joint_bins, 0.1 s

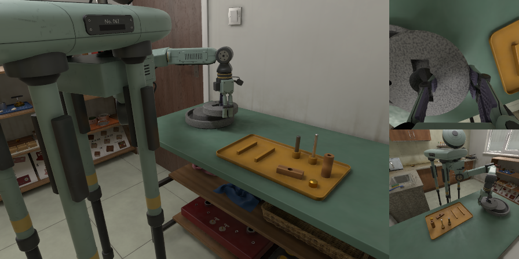R joints -39 106 82 113 70 90 -30, 633 -154 96, -3 -2 -100, -71 -70 3, 57. Torso joints 601. Base. Camera -388 -573 474, 80 45 -39, 48 -88 -4

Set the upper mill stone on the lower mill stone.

125 128 130 121 129 128 125 100 128 128 128 128
